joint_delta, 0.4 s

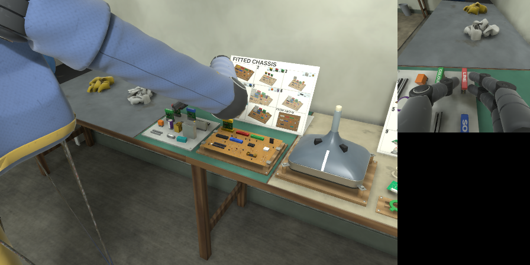R joints 52 14 -66 65 -59 2 115, 808 198 828, -9 73 -68, 99 13 1, 18, tips 0 -21 177, 15 20 178, -15 19 178. Torso joints 866. Base. Camera -98 -829 1520, 60 60 -53, 67 -74 -6

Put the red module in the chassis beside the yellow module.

R500499500498500500499487t500505500i500495500m500493500 B500500500
